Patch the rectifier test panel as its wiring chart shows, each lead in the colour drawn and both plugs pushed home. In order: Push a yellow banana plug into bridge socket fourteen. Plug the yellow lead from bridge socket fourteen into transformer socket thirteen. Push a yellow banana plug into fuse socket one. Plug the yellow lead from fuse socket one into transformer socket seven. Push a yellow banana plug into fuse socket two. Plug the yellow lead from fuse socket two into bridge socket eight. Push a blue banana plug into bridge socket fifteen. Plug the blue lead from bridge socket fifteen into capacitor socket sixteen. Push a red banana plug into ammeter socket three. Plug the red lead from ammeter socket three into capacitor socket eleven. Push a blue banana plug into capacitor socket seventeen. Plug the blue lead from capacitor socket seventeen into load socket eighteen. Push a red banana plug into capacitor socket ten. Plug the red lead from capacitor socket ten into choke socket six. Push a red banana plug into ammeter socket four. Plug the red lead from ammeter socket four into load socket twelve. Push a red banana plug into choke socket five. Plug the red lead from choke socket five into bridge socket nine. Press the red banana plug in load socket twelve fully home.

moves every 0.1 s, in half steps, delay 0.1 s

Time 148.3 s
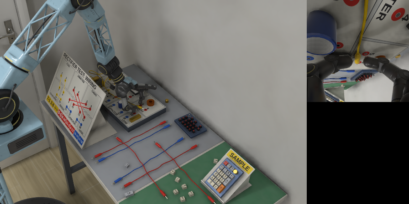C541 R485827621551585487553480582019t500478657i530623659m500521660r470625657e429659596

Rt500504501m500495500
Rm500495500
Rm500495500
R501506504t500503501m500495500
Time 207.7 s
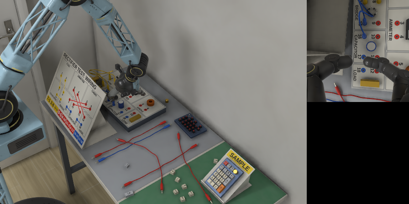C541 R462803611463589527583518554019t500478657i530624657m500520660r470625657e429643573

R502488482481536513500
R501488479481536513500
R501490477481536513500e486498516
R502492475480536515500e490502518
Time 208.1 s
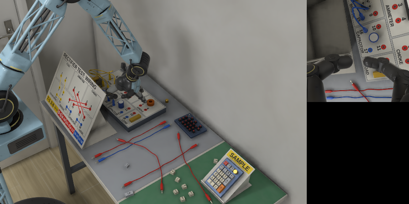C541 R462800606462589525591532524019t500478657i530624657m500520660r470625657e426642575

R502494475480536514500e492502516
R502494475481536513500
R502492475481536513500
R502492475481536513500
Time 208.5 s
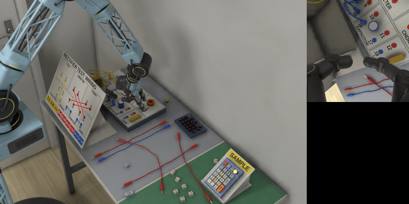C541 R462799602460589524591541499019t500478657i530624657m500520660r470625657e425642577

R502494475479536512500
R502494475479536512500
R502496475479536512500
R503498473479536512500
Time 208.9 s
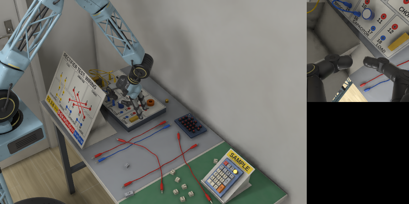C541 R463798597458588522583547470019t500478657i530624657m500520660r470625657e424642579

R503502473479536512500
R504506470479536512500
R504510470479536512500
R502510469480536510500
